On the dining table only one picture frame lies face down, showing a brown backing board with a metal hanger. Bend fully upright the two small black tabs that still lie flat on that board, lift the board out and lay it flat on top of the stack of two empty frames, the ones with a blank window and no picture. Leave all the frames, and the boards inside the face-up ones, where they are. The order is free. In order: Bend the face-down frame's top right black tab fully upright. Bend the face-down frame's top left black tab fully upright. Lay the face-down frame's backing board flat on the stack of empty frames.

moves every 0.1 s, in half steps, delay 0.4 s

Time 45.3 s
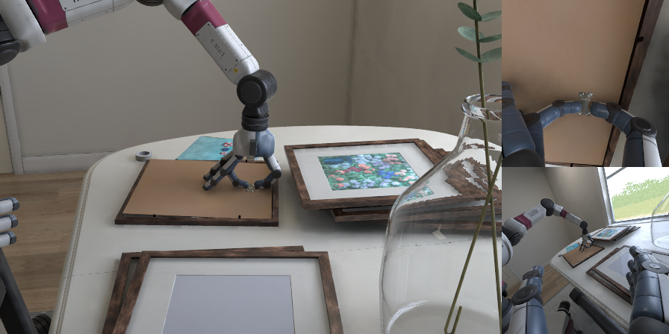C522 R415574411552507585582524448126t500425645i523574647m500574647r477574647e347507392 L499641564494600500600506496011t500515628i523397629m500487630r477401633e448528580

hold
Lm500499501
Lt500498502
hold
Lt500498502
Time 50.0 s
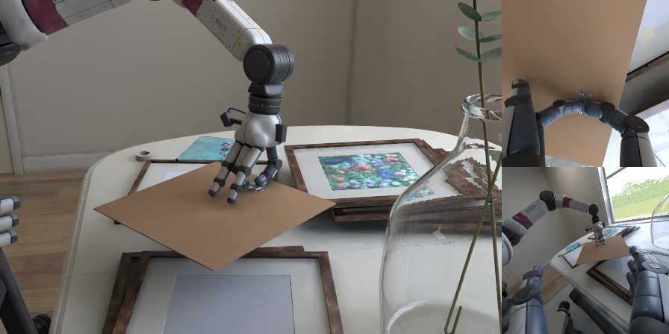C522 R415574411552507585582524448126t500425645i523574647m500574647r477574647e347507392 L501618511489599488564516575003t500508628i523410640m500487631r477413640e451521561

L483516424498462501500e502510457
L481520426498464501500e501510458
L480526433498464501500
L478530442498466501500e498510456
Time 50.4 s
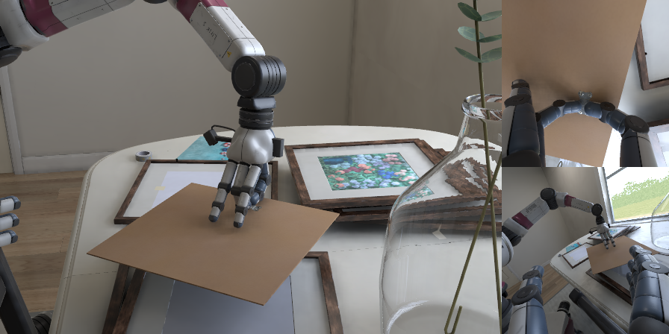C522 R415574411552507585582524448126t500425645i523574647m500574647r477574647e347507392 L498620493493599486542516590003t500508628i523410640m500487631r477413640e453522551

L480530458497472499500e501514472
L486526477498480501500e502512487
L492520490504488499500
L496524495513496500500
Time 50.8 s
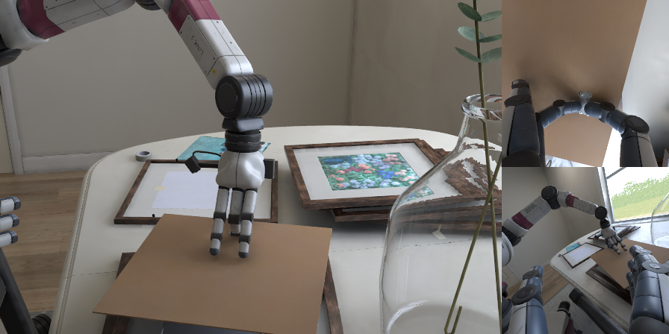C522 R415574411552507585582524448126t500425645i523574647m500574647r477574647e347507392 L494625478497599485516516598003t500508628i523410640m500487631r477413640e453523539

L499526496519500500500
L499530498523500499500
L500526500518500498500
L498522501
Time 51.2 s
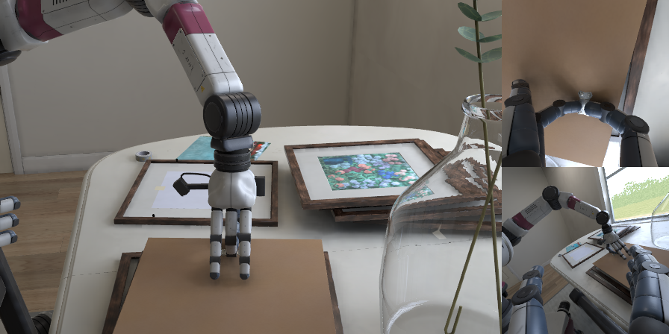C522 R415574411552507585582524448126t500425645i523574647m500574647r477574647e347507392 L491630473500599487503513599003t500508628i523410640m500487631r477413640e452526533

L499522503508500499500t500499498i500497498r500502501
L499518503t500505500i500496497m500499498r500498499
Lt500512500i500493495m500494499r500491494
Lt500515501i500495496m500492499r500491494
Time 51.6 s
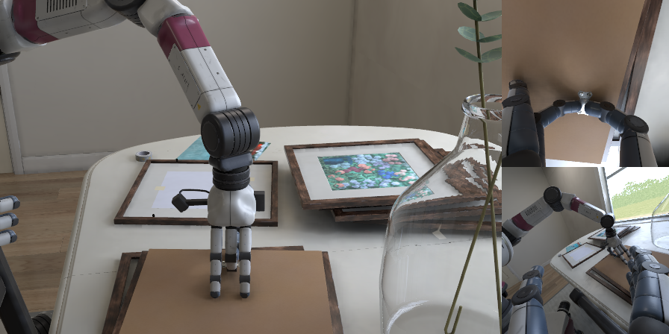C522 R415574411552507585582524448126t500425645i523574647m500574647r477574647e347507392 L492635473500600498503502600003t500508629i523408638m500487631r477409638e451530523

Lt500513501i500496497m500492500r500493495
Lt500512502i500498498m500495501
Lt500510502i500497497m500496501r500497497
Lt500508502m500497502
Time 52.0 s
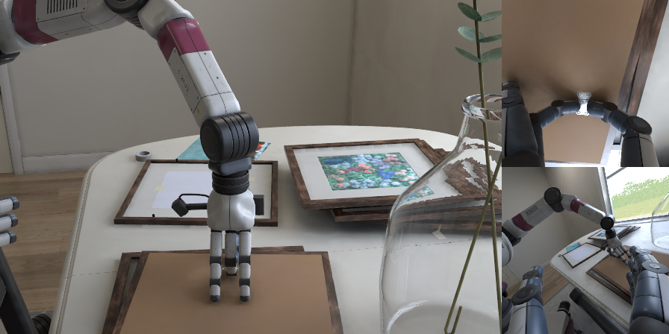C522 R415574411552507585582524448126t500425645i523574647m500574647r477574647e347507392 L491637473501600498502501600011t500513628i523401633m500484630r477401633e451531523

Li500497497r500499500
Li500501500r500501501
Li500500499
L501502502i500501500
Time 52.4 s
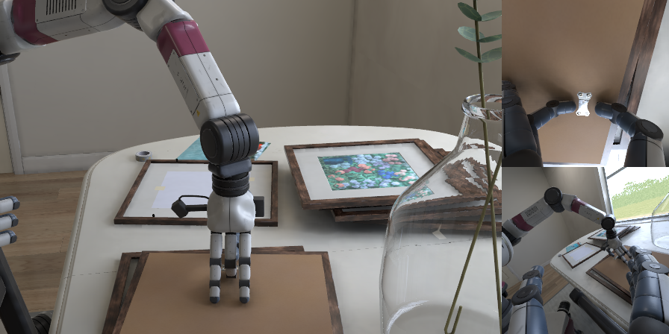C522 R415574411552507585582524448126t500425645i523574647m500574647r477574647e347507392 L491637473501600501502499600026t500523628i523398630m500479629r477397628e451531522

L499490503t500500501i500498497m500498502
L499472503t500496499i500499499m500503499r500501500
L497450503t500493498i500502502m500508497r500503503
L491434505497500497500t500493497i500505504m500508496r500506505
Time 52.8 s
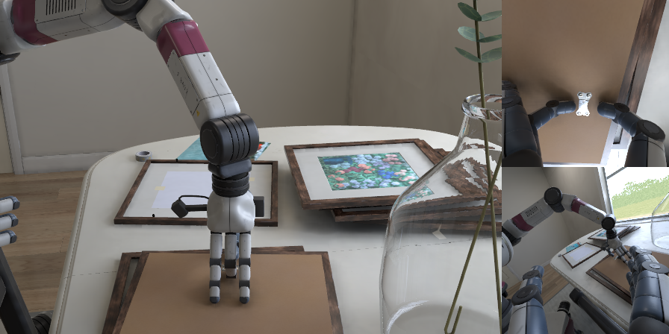C522 R415574411552507585582524448126t500425645i523574647m500574647r477574647e347507392 L491637473501600501502499600029t500526629i523399630m500479630r477398630e451531521

L485422511492500488500t500499500i500496496m500498501r500496496
L478424516489500480500t500501501i500495496r500496496
L470432518485500475500i500494495r500494495
L467446520482500472500
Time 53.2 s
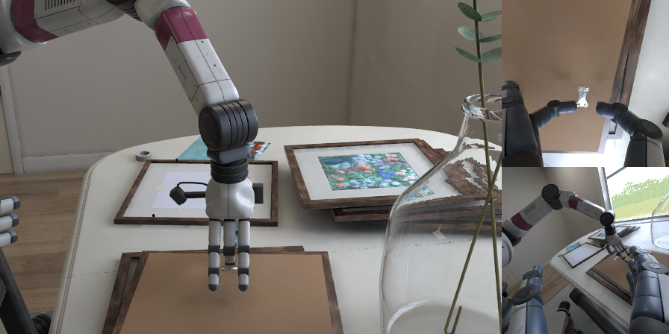C522 R415574411552507585582524448126t500425645i523574647m500574647r477574647e347507392 L491629474501600501503499600022t500523628i523402633m500483629r477402633e450527523

L465454520482502472500e427404495
L461458522482502472500e404406459
L456460525482500472500e385418429
L449466532483500474500e378436419
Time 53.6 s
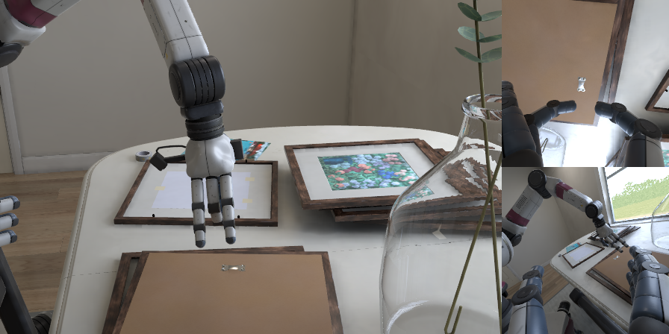C522 R415574411552507585582524448126t500425645i523574647m500574647r477574647e347507392 L486614477517598492503508600025t500522629i523398629m500480631r477398630e444508531

L445466537486500477500e382456424
L451472536490500482500e408474445
L461484524493500492500e446484476
L477496514e478492497
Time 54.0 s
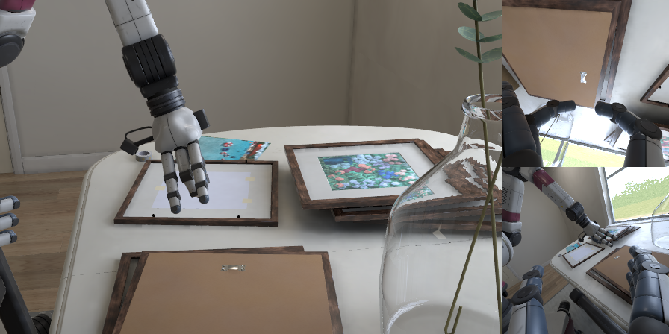C522 R415574411552507585582524448126t500425645i523574647m500574647r477574647e347507392 L478605482537590478507521598026t500522629i523397629m500479631r477397629e424488523

Le495496504
hold
hold
hold
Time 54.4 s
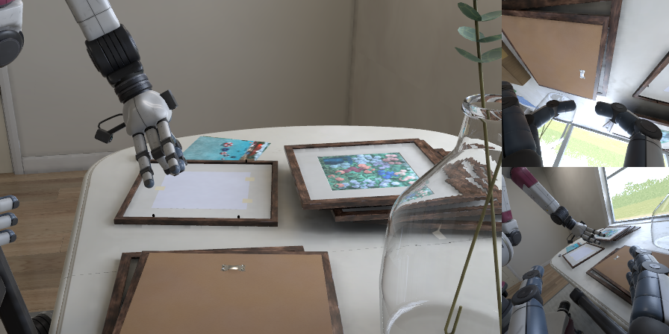C522 R415574411552507585582524448126t500425645i523574647m500574647r477574647e347507392 L468600488546584472509527596026t500522629i523397629m500479631r477397629e404481512

hold
L500500500
hold
hold
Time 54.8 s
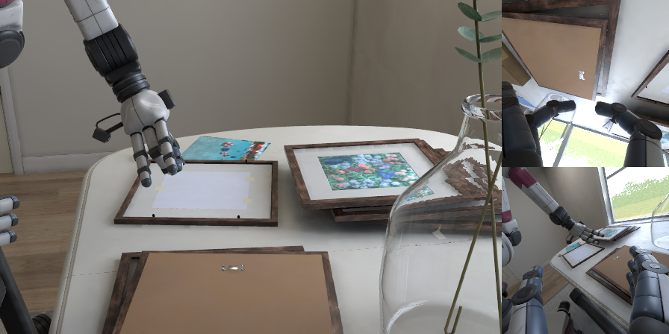C522 R415574411552507585582524448126t500425645i523574647m500574647r477574647e347507392 L468600488546584472509527596026t500522629i523397629m500479631r477397629e403481512

hold
hold
hold
hold
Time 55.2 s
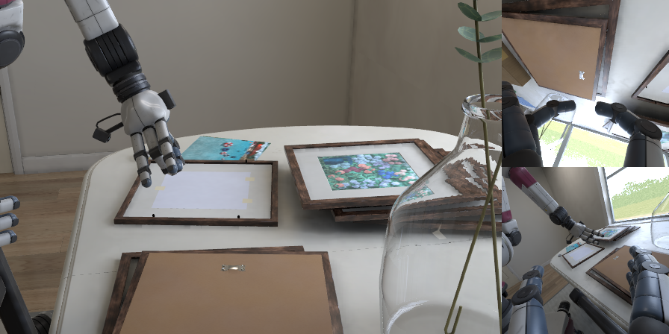C522 R415574411552507585582524448126t500425645i523574647m500574647r477574647e347507392 L468600488546584472509527596026t500522629i523397629m500479631r477397629e403481512

hold
hold
hold
hold
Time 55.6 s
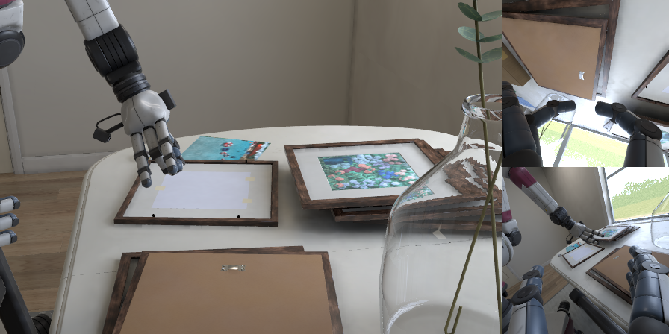C522 R415574411552507585582524448126t500425645i523574647m500574647r477574647e347507392 L468600488546584472509527596026t500522629i523397629m500479631r477397629e403481512

hold
hold
hold
hold
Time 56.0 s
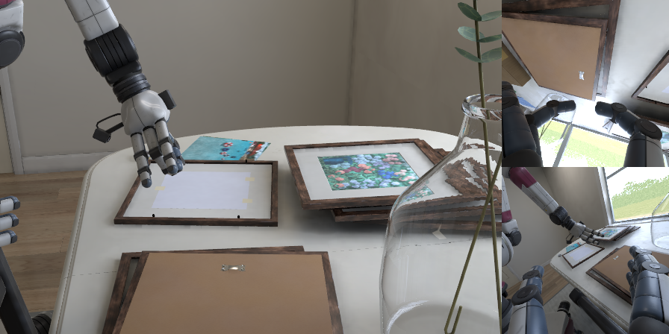C522 R415574411552507585582524448126t500425645i523574647m500574647r477574647e347507392 L468600488546584472509527596026t500522629i523397629m500479631r477397629e403481512

done
